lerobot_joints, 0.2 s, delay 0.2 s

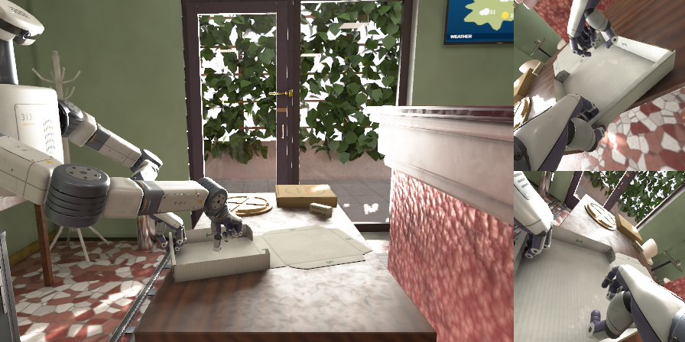R joints 67 16 -85 67 91 -44 -32, 603 54 875, 1 5 -100, 28 96 6, 28, tips 16 17 107, 16 77 108, 6 44 74, -9 40 66, -21 39 60. L joints 45 40 -81 122 19 -90 90, 424 119 842, -11 -1 -99, -98 -17 11, 4, tips 17 -46 120, 21 -66 126, 4 -64 127, -13 -62 122, -27 -59 110. Torso joints 752. Base. Camera 718 -922 1282, -1 98 -18, 100 1 -1
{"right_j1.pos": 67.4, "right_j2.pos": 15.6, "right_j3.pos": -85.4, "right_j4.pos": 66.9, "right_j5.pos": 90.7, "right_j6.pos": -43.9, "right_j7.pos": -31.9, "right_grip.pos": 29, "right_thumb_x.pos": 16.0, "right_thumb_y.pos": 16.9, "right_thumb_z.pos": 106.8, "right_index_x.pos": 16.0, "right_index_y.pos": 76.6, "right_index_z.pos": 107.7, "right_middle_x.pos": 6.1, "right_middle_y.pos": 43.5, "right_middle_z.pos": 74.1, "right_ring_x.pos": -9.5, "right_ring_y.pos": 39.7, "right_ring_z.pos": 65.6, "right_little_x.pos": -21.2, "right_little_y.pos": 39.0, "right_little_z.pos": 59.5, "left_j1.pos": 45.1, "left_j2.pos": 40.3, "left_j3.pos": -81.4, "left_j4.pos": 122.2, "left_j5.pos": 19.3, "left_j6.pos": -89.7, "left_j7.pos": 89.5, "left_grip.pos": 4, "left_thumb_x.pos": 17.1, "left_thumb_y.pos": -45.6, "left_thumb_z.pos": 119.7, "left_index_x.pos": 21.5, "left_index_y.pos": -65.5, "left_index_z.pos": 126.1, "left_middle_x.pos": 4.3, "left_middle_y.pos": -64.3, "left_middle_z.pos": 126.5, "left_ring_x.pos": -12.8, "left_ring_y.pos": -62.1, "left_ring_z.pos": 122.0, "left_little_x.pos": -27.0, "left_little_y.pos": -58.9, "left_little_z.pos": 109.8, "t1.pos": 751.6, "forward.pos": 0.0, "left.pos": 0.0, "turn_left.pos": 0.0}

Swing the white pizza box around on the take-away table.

{"right_j1.pos": 66.4, "right_j2.pos": 1.7, "right_j3.pos": -79.8, "right_j4.pos": 38.1, "right_j5.pos": 98.5, "right_j6.pos": -51.9, "right_j7.pos": -55.3, "right_grip.pos": 30, "right_thumb_x.pos": 16.0, "right_thumb_y.pos": 16.7, "right_thumb_z.pos": 106.6, "right_index_x.pos": 15.7, "right_index_y.pos": 77.1, "right_index_z.pos": 108.0, "right_middle_x.pos": 6.2, "right_middle_y.pos": 43.5, "right_middle_z.pos": 74.2, "right_ring_x.pos": -9.5, "right_ring_y.pos": 39.7, "right_ring_z.pos": 65.6, "right_little_x.pos": -20.9, "right_little_y.pos": 39.0, "right_little_z.pos": 59.4, "left_j1.pos": 44.1, "left_j2.pos": 40.4, "left_j3.pos": -81.8, "left_j4.pos": 123.7, "left_j5.pos": 18.3, "left_j6.pos": -90.9, "left_j7.pos": 90.5, "left_grip.pos": 0, "left_thumb_x.pos": 18.9, "left_thumb_y.pos": -67.3, "left_thumb_z.pos": 107.4, "left_index_x.pos": 20.6, "left_index_y.pos": -49.8, "left_index_z.pos": 121.0, "left_middle_x.pos": 4.5, "left_middle_y.pos": -58.0, "left_middle_z.pos": 124.4, "left_ring_x.pos": -12.4, "left_ring_y.pos": -58.2, "left_ring_z.pos": 120.8, "left_little_x.pos": -26.7, "left_little_y.pos": -56.5, "left_little_z.pos": 108.6, "t1.pos": 751.5, "forward.pos": 0.0, "left.pos": 0.0, "turn_left.pos": 0.0}
